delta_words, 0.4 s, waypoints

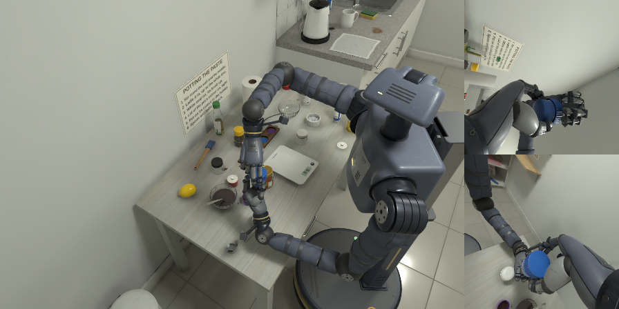R 24 876 721, 0 100 1, -9 1 -100, 69, tips 15 5 124, 24 88 126, 6 89 125, -10 40 66, -21 39 60. L 24 913 718, 30 -93 23, 62 0 -78, 43, tips 15 -16 124, 24 -74 126, 6 -74 126, -10 -43 56, -22 -42 50. Base. Camera 1957, -5 73 68, 100 7 0

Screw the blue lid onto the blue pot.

R near 1 ccw 17 close 23t500511500i500489500m500488500r500500500l499500500 L right 0 tipaway 0 close 15t502475495i499513498m500512497r500500500l500500500 B500500500
